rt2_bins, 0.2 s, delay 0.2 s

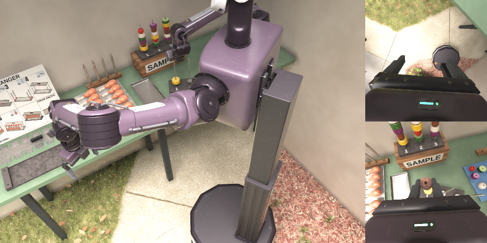R 531 -326 232, 55 -44 -71, -63 -78 0, 28. L 451 431 293, 0 0 -100, 0 -100 0, 110. Base. Camera -237 761 1245, 37 -54 -76, -86 -50 -7

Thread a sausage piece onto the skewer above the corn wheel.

0 128 128 106 128 128 128 203 128 128 128 128 128 128 0 128 128 128
